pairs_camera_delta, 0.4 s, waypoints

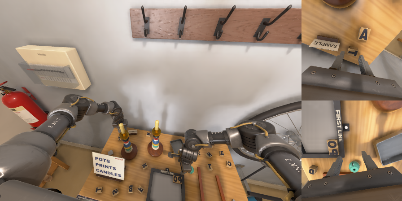R 196 424 662, 0 76 65, -3 -65 76, 60. L -243 248 886, -1 68 73, -100 3 -3, 44. Base. Camera 821, 0 -76 -65

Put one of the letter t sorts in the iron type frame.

R: position x=+0 y=+0 z=+0 | L: position x=-3 y=+20 z=+20 rotation rx=-0.2 ry=+0.0 rz=-0.1 | base forward=+0 left=+0 turn_left=+0.0
